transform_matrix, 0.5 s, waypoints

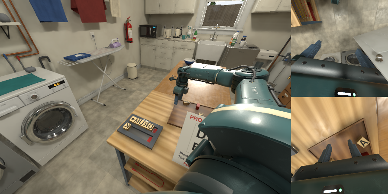R 405 -604 74, -1 0 -100, 16 -99 0, 52. L 430 263 388, 0 0 -100, 0 100 0, 110. Base. Head -40 36. Camera 97 -56 532, 62 -52 -59, -64 -77 0
right matrix: 0.986 0.164 -0.009 0.405 0.164 -0.987 0.002 -0.604 -0.009 -0.003 -1.000 0.074; gripper: 0.052
left matrix: -1.000 0.000 0.001 0.430 0.000 1.000 -0.001 0.263 -0.001 -0.001 -1.000 0.388; gripper: 0.110
base: 0.000 0.000 0.000
head: -0.696 0.628

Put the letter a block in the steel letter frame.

right matrix: 0.819 -0.574 -0.001 0.388 -0.574 -0.819 -0.003 -0.688 0.001 0.003 -1.000 0.069
